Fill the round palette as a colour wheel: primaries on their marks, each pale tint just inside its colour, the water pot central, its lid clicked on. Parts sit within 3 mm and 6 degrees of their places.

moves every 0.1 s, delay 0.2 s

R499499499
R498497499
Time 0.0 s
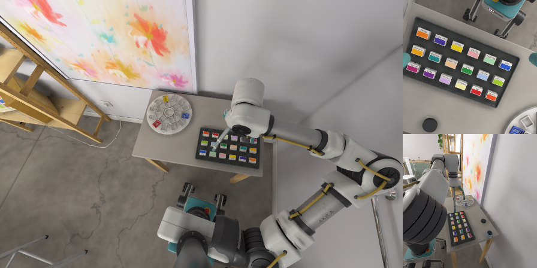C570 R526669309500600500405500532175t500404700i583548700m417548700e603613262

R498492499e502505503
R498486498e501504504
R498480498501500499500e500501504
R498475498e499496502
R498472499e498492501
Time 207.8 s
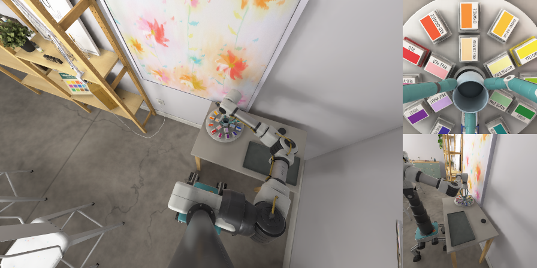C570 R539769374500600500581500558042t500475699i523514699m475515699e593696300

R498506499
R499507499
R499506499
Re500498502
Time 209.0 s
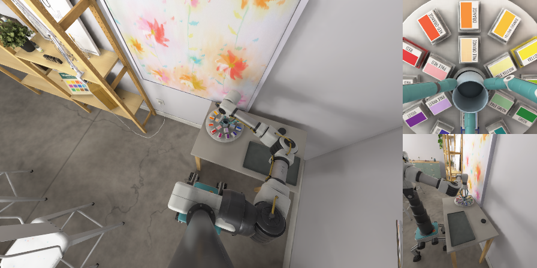C570 R538770374500600500581500558042t500474699i523514699m475515699e593695300

R499497500
hold
hold
hold
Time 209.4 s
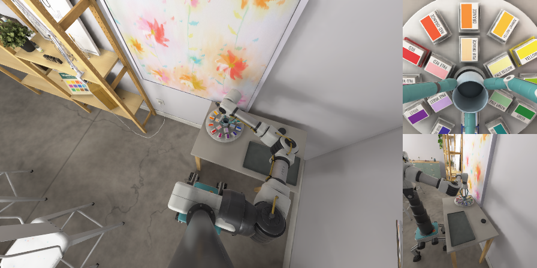C570 R538769374500600500581500558042t500474699i523514699m475515699e593695300

Rt499511498i483491495m519491495
R499500498
R499503498
R499506499
R499507499
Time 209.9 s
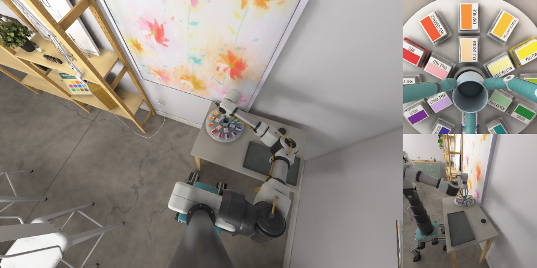C570 R538769374500600500581500558042t500474699i523514699m475515699e593695300

R499506499
Rt499511497m520490494
R499502499
Rt499512497i482492495m518491495
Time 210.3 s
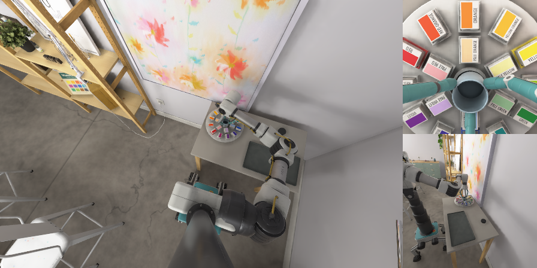C570 R538771374500600500581500558042t500474699i523514699m476515699e593696300

hold
hold
R499497499
R499493499
R499491500
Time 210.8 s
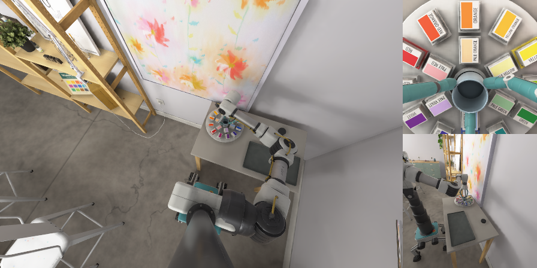C570 R538771374500600500581500558042t500474699i524513699m476515698e593696300

R499491500
hold
R499497499
hold
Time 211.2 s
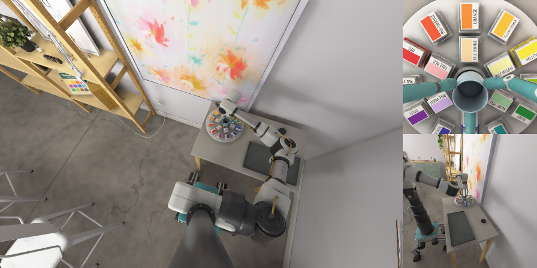C570 R538769374500600500581500558042t500474699i523514699m476515698e593695300

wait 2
R499500500
R499504500
R499507499
R499507499
R499506499
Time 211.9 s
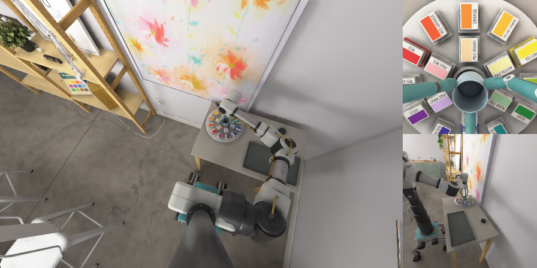C570 R538769374500600500581500558042t500474699i523514699m476515698e593695300

hold
Rt499512497i483493495
hold
hold
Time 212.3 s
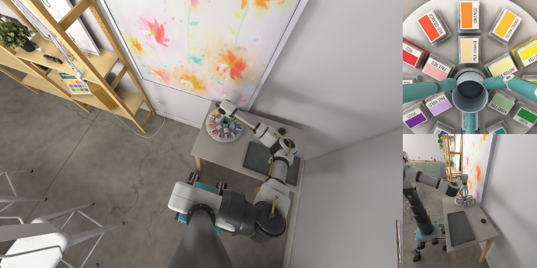C570 R538771374500600500581500558042t500474699i523514699m476515698e593696300

R499497499
R499493499
R499491500
R499491500
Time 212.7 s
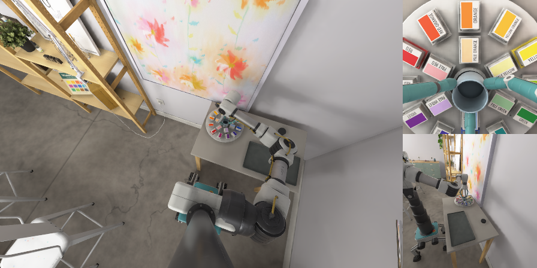C570 R538771374500600500581500558042t500474699i523514699m475515699e593696300

hold
hold
hold
R499500499
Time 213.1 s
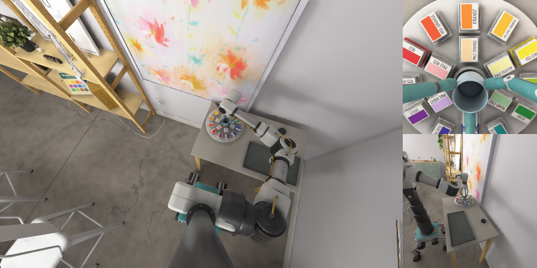C570 R538769374500600500581500558042t500474699i523514699m475515699e593695300

R498501499
R498504499
R498506499
R499507499
R499506499
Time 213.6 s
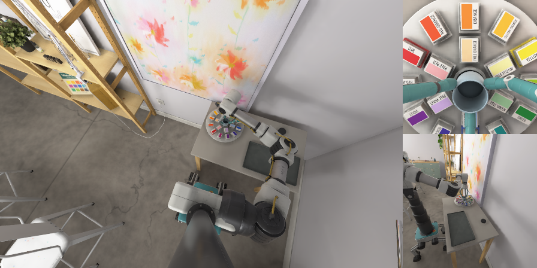C570 R538770374500600500581500558042t500474699i523514699m475515699e593696300

hold
hold
hold
Rt500506499i491496498m509495498
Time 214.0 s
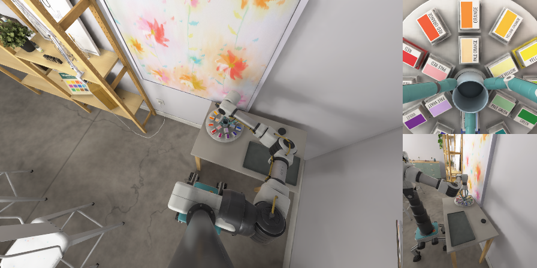C570 R538772374500600500581500558042t500474699i523514699m475515699e593697299

Rt500499500i500500501m500499500
Ri501500500m499500500
Rt500498500i501501500m499501500
Rt500498500i501501499m499501500
Rt500497500i502501500m498501500
Rt500494500i505502500m495502500
Rt500494500m496502500
Rm499500500
hold
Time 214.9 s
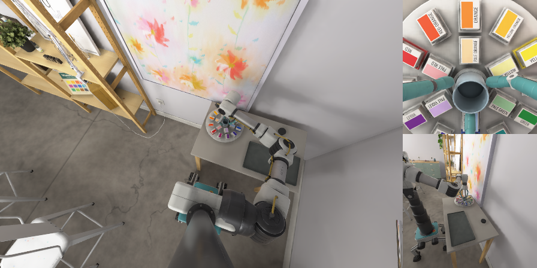C570 R538772374500600500581500558054t500467699i528517699m470518699e593697299

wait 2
R499486499
R500476499t500497500i503502500m497502500e505487504
R508476498t500496500i504502500m496502500
R520487497
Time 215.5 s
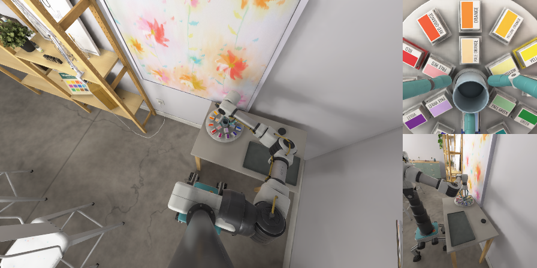C570 R538771373500600500581500558057t500465699i530517699m470517699e593697299

R536495494
R549497493
R557498491
R560498491
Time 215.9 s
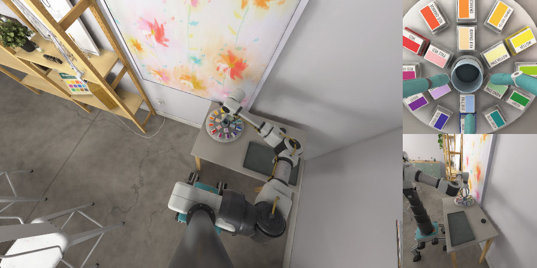C570 R545765373500600500581500558065t500461699i534519699m466519699e598693297

R560498492e530491476
R560499492e528490476
R560499491e525490477
R560499491e523492477
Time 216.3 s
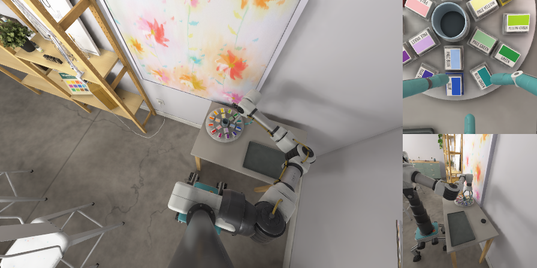C570 R566765370500600500581500558065t500461699i534519699m466519699e610691288

R559499491e521491478
R559499491
R559498492
R560499492
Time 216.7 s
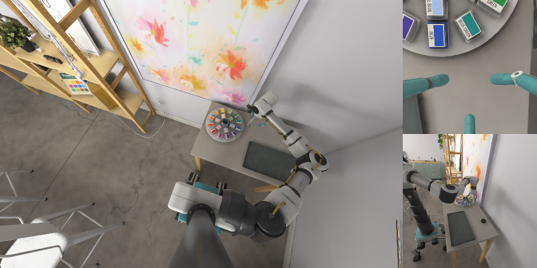C570 R588765367500600500581500558065t500461699i534519699m466519699e618688280

R560500491
R560501491
R559503491
R558506491
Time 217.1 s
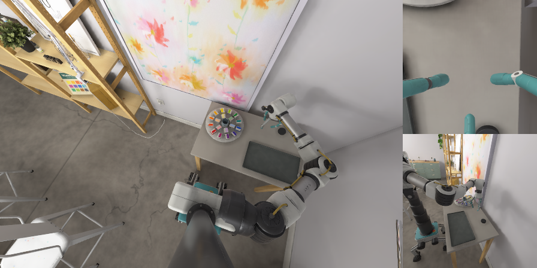C570 R611765364500600500581500558065t500461699i534519699m466519699e624685273

R554513492e502499497
R548518493e499501501
R534523495e496505504
R521523496e495508505
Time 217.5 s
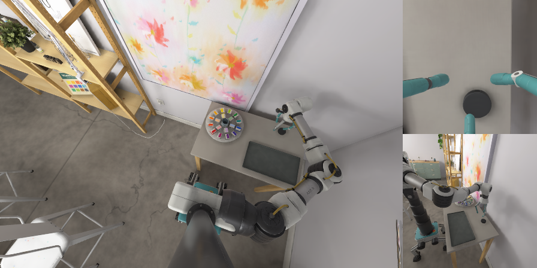C570 R632768361499600500581500558065t500461699i534519699m466519699e626684269

R509516497
hold
hold
R498499499
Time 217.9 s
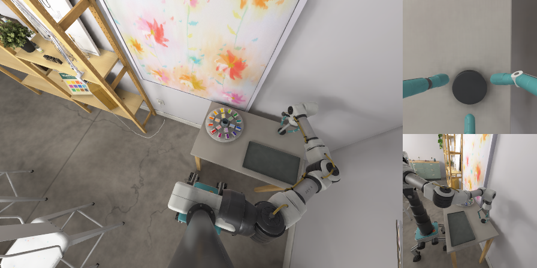C570 R642776359500600500581500558065t500461699i534519699m466519699e624686270

hold
hold
hold
R498498500
